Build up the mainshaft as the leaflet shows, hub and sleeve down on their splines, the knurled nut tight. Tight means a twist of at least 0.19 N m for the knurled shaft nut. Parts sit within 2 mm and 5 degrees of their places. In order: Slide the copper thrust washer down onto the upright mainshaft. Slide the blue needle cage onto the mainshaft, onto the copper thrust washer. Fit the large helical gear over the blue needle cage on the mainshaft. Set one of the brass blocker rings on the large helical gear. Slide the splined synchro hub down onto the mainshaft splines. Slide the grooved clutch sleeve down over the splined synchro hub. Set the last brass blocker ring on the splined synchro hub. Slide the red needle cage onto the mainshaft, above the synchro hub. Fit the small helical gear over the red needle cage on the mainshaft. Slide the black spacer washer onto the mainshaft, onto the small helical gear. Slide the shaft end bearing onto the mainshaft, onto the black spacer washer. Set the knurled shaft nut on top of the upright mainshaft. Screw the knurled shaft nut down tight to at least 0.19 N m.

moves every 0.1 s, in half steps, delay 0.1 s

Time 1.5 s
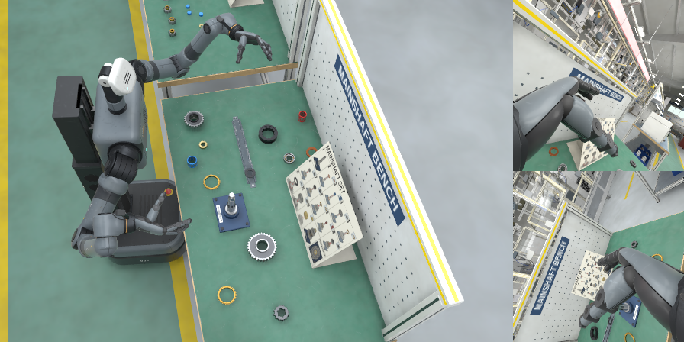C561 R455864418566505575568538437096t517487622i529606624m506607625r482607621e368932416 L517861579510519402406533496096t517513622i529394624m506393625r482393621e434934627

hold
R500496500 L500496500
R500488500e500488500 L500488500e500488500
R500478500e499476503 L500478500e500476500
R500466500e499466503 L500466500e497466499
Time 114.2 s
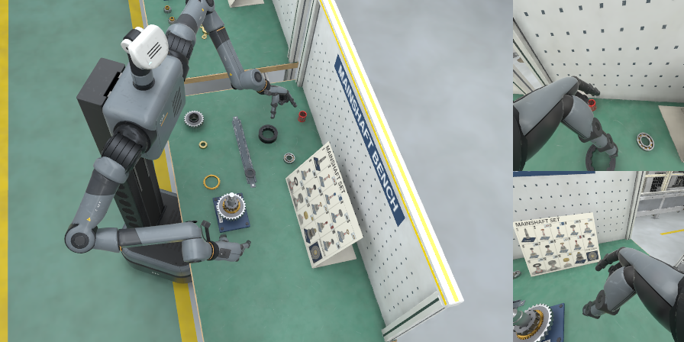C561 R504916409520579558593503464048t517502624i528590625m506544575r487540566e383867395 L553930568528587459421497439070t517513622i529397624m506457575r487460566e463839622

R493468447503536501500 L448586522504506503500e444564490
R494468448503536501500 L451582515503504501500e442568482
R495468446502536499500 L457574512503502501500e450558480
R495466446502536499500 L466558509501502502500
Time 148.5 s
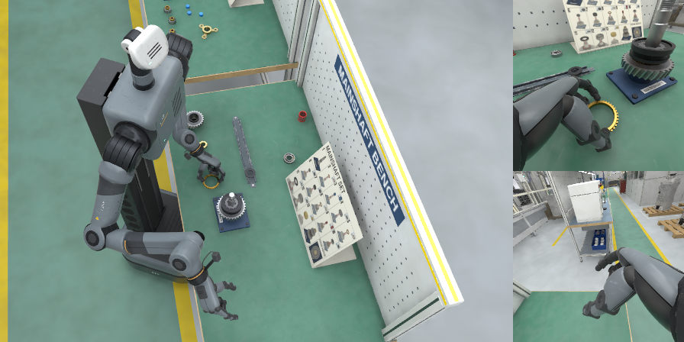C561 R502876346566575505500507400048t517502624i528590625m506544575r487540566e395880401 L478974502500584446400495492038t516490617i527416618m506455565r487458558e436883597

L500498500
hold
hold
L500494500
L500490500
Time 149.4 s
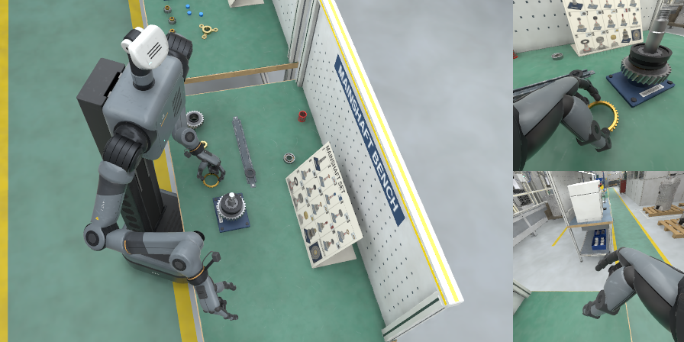C561 R502876346566575505500507400048t517502624i528590625m506544575r487540566e395880401 L478970502500584446400495492038t517490617i527417618m506455564r486458557e435881598

L500470500
L500474500
L500486500
L500496500t505478496m500500499
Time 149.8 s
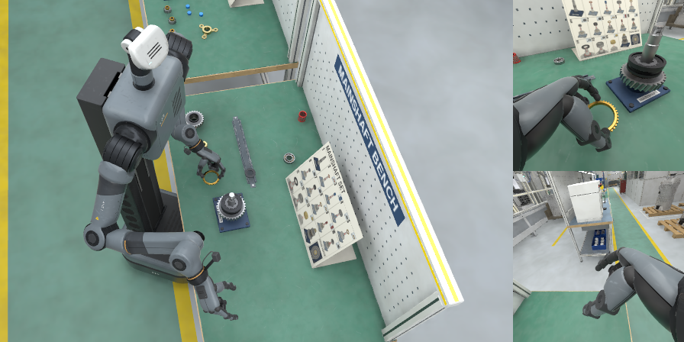C561 R502876346566575505500507400048t517502624i528590625m506544575r487540566e395880401 L478964502500584446400495493038t517490617i527417618m506455564r486458557e434879601

hold
hold
L506488494
L514476488
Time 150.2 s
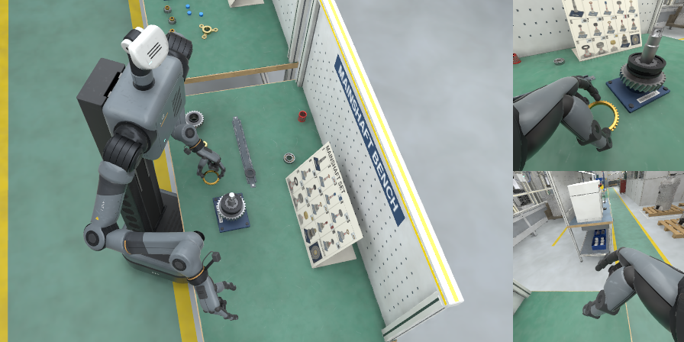C561 R502876346566575505500507400048t517502624i528590625m506544575r487540566e395880401 L478964502500584446400495492038t518490617i527417618m506455564r486458557e434879601

L522462481500498500500e512502500
L529452475501498502500
L536442469
L538434465501498502500
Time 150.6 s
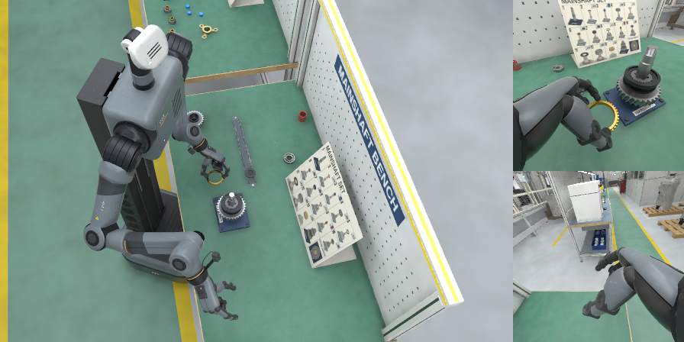C561 R502876346566575505500507400048t517502624i528590625m506544575r487540566e395880401 L484955498500584446401494492038t518490617i527417618m506455564r486458557e436879601

L540432464e525514487
L539432463501498502500e530518484
L539432463501498502500e530522479
L538436465501498502500e529522475
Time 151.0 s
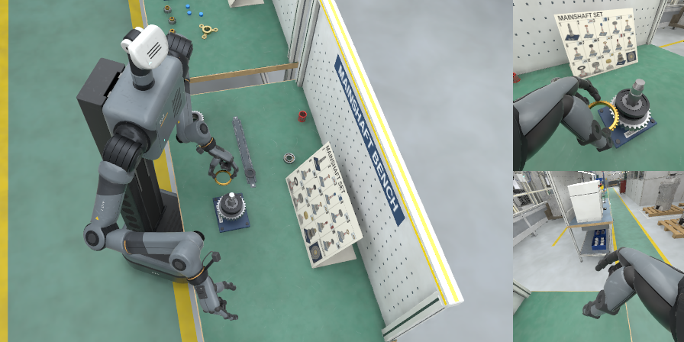C561 R502876346566575505500507400048t517502624i528590625m506544575r487540566e395880401 L493940490499584446401493490038t518490617i527417618m506455564r486458557e441882598

L534442470e527520474
L529450475e523518476
L520464482e519514480
L512476489e513508486
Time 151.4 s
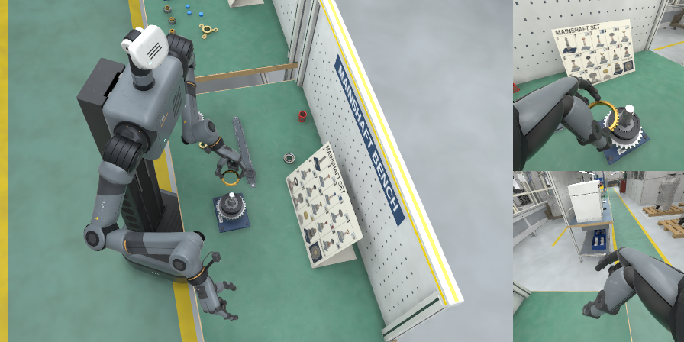C561 R502876346566575505500507400048t517502624i528590625m506544575r487540566e395880401 L500928483499585447401492489038t518490617i527417618m506455564r486458557e447887593

L506488494e507504492
Le503500496
L500500500
hold
hold
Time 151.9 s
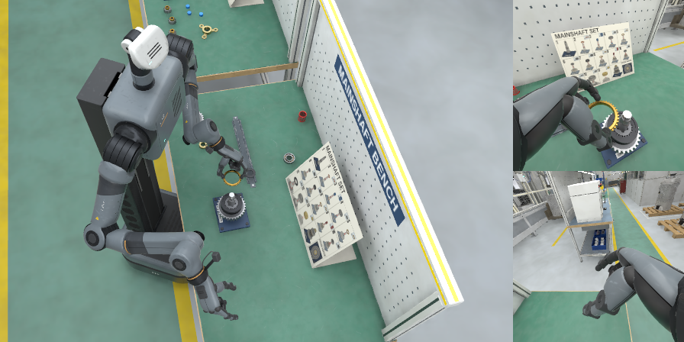C561 R502876346566575505500507400048t517502624i528590625m506544575r487540566e395880401 L501926482499585447401493489038t518490617i527417618m506455564r486458557e449888591

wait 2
L500500484502498499500
L500500466
L498498451501500497500
L498498446503502496500
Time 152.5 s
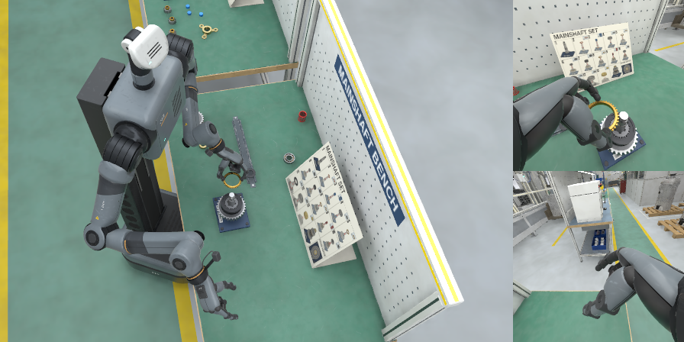C561 R502876346566575505500507400048t517502624i528590625m506544575r487540566e395880401 L501926479500585447401493488038t518490617i527417618m506455564r486458557e449890587

L499502453
L498506462e512514464
L498516476e511508478
L500528488e503504489
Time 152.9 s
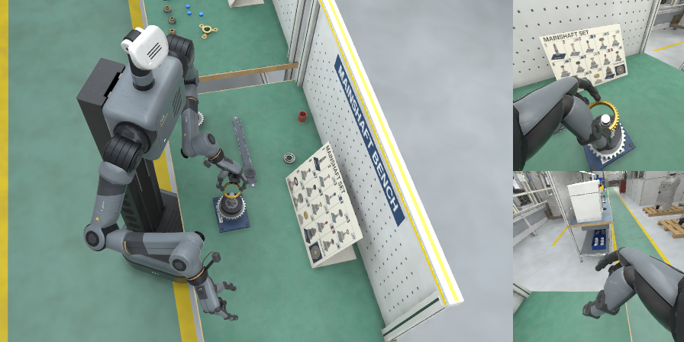C561 R502876346566575506500507400048t517502624i528590625m506544575r487540566e395880401 L501927468501586448401495489038t518490617i527417618m506455564r486458557e451895577

L500542496e500500496
L500552500e500498500
L500558500e499500498
L500556500e498502496
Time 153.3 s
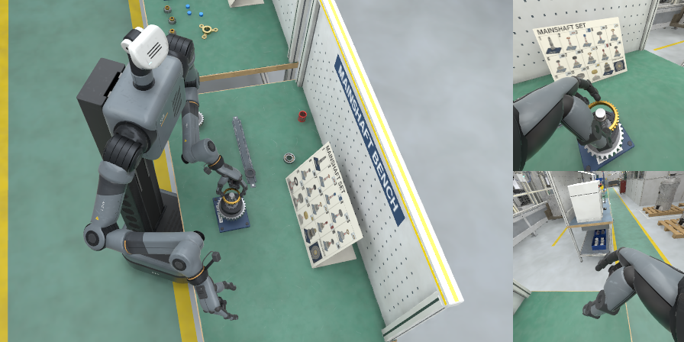C561 R502876346566575505500507400048t517502624i528590625m506544575r487540566e395880401 L501936466501586448401495489038t518490617i527417618m506455563r486458557e452895576

L498546501e498502496
L499534503e499500498
L499524503e501500497
L500516500e501500497
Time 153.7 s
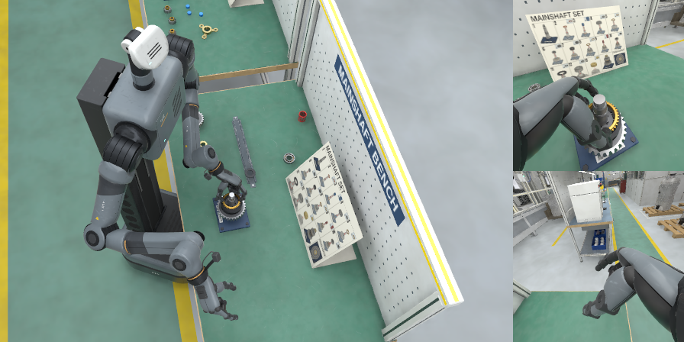C561 R502876346566575505500507400048t517502624i528590625m506544575r487540566e395880401 L501946467501586448401495489038t518490617i527417618m506455564r486458557e452896575

L500508500e501500497
hold
hold
Lt502483497i498516497
Lt501494499i500506499
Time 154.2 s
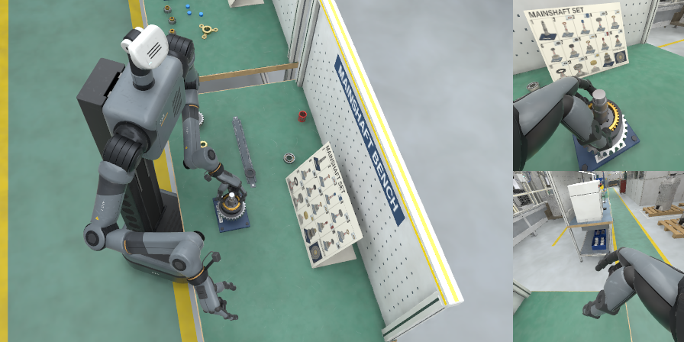C561 R502876346566575505500507400048t517502624i528590625m506544575r487540566e395880401 L501948467501586448401495489038t518490617i527417618m506455563r486458557e452895575

Lt500501501i500500501
Lt500502502i500498502
L500500500t500502504i500497504
Lt500502504i500497504
Lt500504505i500494506m500500502r500501501
Lt499509503i501491504m500501506r500501505
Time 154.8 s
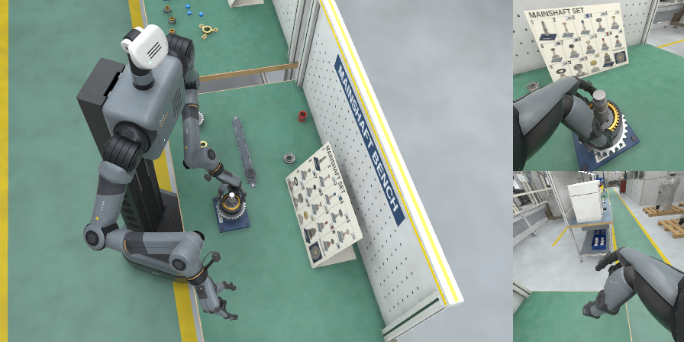C561 R502876346566575505500507400048t517502624i528590625m506544575r487540566e395880401 L501948467501585448401495489043t518494621i527413622m506455564r486458557e452895575

Lt499509502i501492502m500500506r500502506
Lt499506500m500500506r500501506
L500498500t499502500i500500499m500500505r500501505
L499488503i500502500m500500504
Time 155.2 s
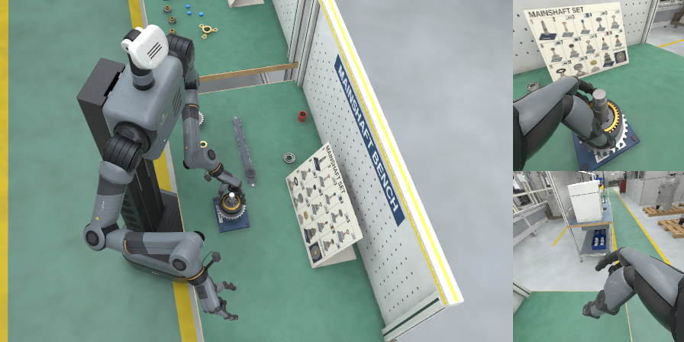C561 R502876346566575506500507400048t517502624i528590625m506544575r487540566e395880401 L501948467501586448401495489057t517503624i528403626m506456571r487460564e452895575

L500476504m500500503r500500502
L500466509i500501500
L501462518
L500468534
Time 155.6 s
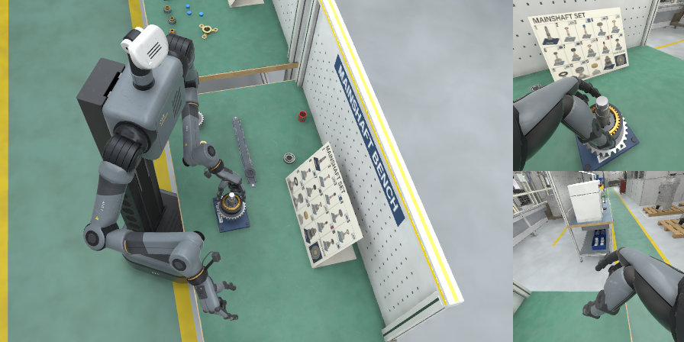C561 R502876346566575506500507400048t517502624i528590625m506544575r487540566e395880401 L501943468501585448401495489056t517503624i528406625m506456575r487460566e451895576

L500478546e498482542
L502488542e501482538
L500496530e497488527
L499498514e498494513
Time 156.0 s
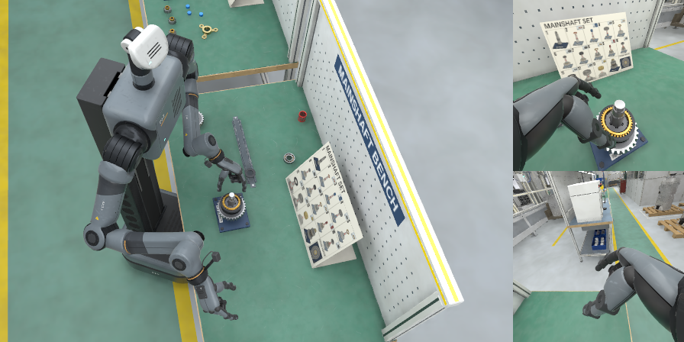C561 R502876346566575505500507400048t517502624i528590625m506544575r487540566e395880401 L501938477501585448401495489056t517503624i528406625m506456575r487460566e450892584

hold
hold
L500500500
hold
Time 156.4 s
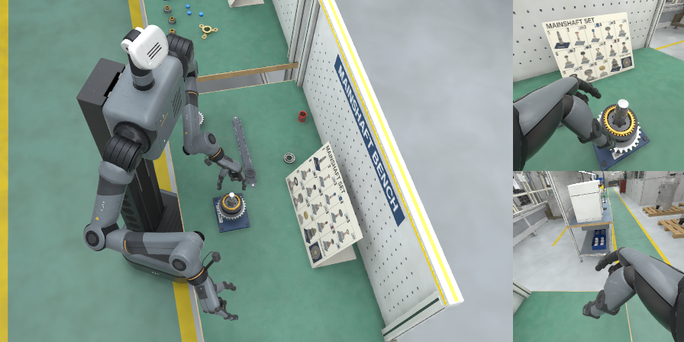C561 R502876346566575506500507400048t517502624i528590625m506544575r487540566e395880401 L501938478501586448401495489056t517503624i528406625m506456575r487460566e450891586

Lt500501500i500498500
Lt500504500i500494500
Lt500507499i501492499
Lt501508498i501492498
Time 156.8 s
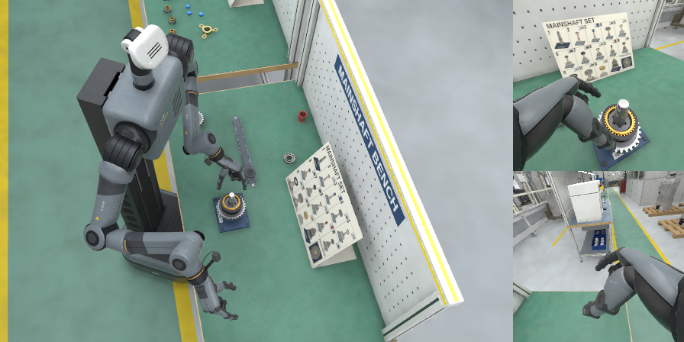C561 R502876346566575505500507400048t517502624i528590625m506544575r487540566e395880401 L501938478501586448401495489061t516506624i528401625m506456575r487460566e450891586

hold
Lt500503499
hold
hold
L511502517500496500500t500498501i499508502
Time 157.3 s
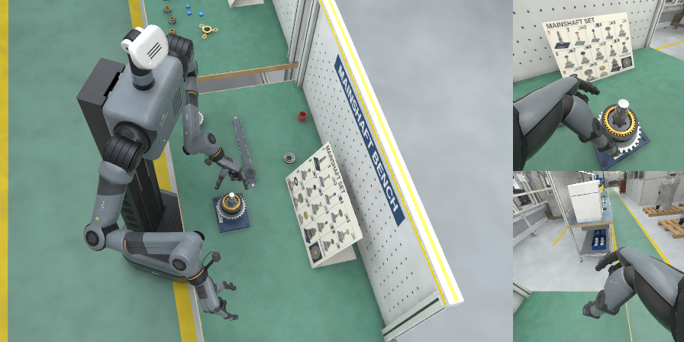C561 R502876346566575505500507400048t517502624i528590625m506544575r487540566e395880401 L501938478501586448401495489071t517513622i529394623m506456575r487460566e450891586

L523506538500492500500t500492502i499514502
L536510562499488498500t500489501i499516501
L546512580497484499500t500487501i499511500e495470546
L551514588497480499500i499510499e495468546
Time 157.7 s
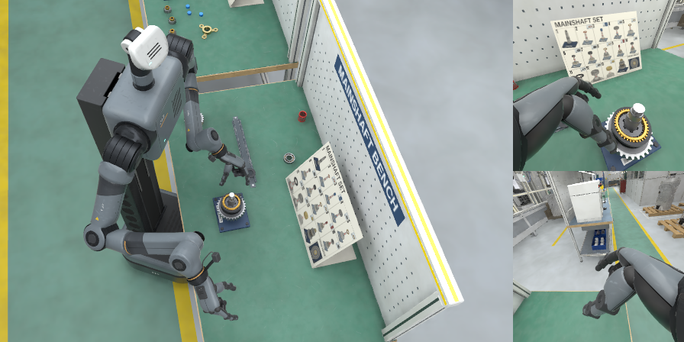C561 R502876346566575506500507400048t517502624i528590625m506544575r487540566e395880401 L505939485504585448401495484058t517507623i528408625m506456575r487460566e448888591

L554514589496476497500i500505500e487470539
L553514588498474496500t500496498i500504500e482474530
L554514589498472496500t500498499e484478525
L552514590496470497500t500493500i499511499m500500499r500500499e483482519
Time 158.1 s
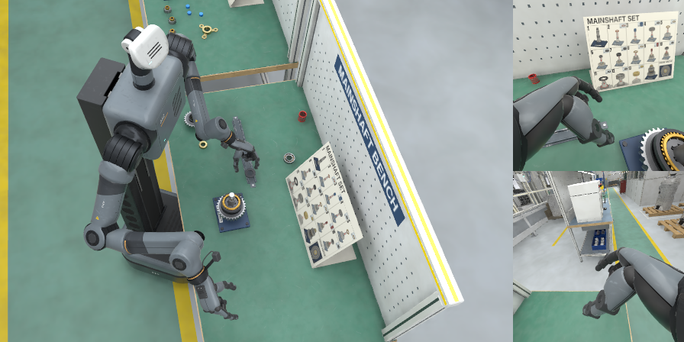C561 R502876346566575505500507400048t517502624i528590625m506544575r487540566e395880401 L517942505514584448406496467043t517496624i527417625m506456575r487460566e446881600

L551514588496468497500t499499500i500501500m500500501r500500501e484486513
L552514590496466497500t500498500i500500501m500500501r500500501e486490508
L553514588498468496500t500498500i501495500e489496504
L553514588499468498500e491500500
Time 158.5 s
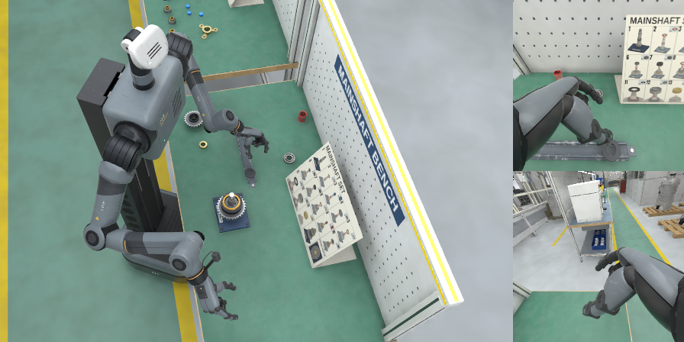C561 R502876346566575505500507400048t517502624i528590625m506544575r487540566e395880401 L529945525528582450416495446037t517492624i526421625m506456575r487460567e443878603

L553514588496466497500t500498500i500498500e494502497
L553514588496466497500m500500499e497504495
L553514588496466497500e503506494
L553514588498468496500e510508492
